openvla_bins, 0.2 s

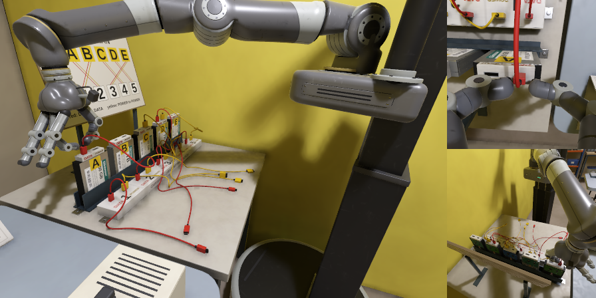R -397 -9 618, 6 92 39, -30 39 -87, 16, tips 0 -21 158, 30 124 157, 0 18 160, -30 124 158. Base. Camera 454, 8 -92 -39

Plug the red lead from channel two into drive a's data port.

129 120 125 128 128 128 35 128 128 128 128 129 127 128 128 128 128 128 128 128 128 128
